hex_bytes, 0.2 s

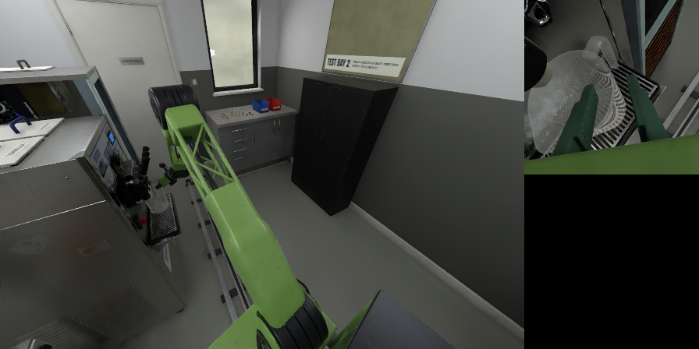R -624 684 818, -76 64 12, 22 8 97, 37. Base. Camera 762, 0 59 81, 100 0 0

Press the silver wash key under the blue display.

86681F6098328157DAA3E800800800
